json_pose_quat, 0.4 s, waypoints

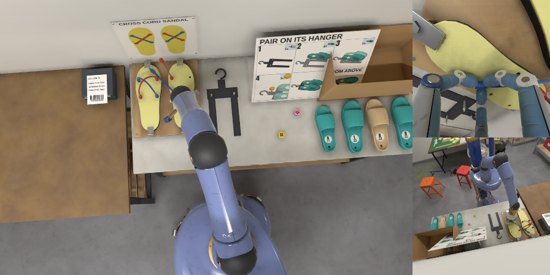R 608 -41 796, 16 -7 -98, 98 -9 17, 12, tips 0 -15 131, 12 5 133, -12 8 132. Base. Camera 230 20 2160, 16 -6 -98, -37 -93 -1
{"arm": {"position": [0.608, -0.041, 0.796], "rotation": [0.080, 0.736, 0.671, 0.036], "gripper": 0.012, "thumb": [0.000, -0.015, 0.131], "index": [0.012, 0.005, 0.133], "middle": [-0.012, 0.008, 0.132]}, "base": [0.000, 0.000, 0.000]}

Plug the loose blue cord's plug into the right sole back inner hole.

{"arm": {"position": [0.607, -0.041, 0.798], "rotation": [0.079, 0.736, 0.672, 0.035], "gripper": 0.017, "thumb": [0.000, -0.018, 0.131], "index": [0.014, 0.007, 0.133], "middle": [-0.013, 0.008, 0.132]}}
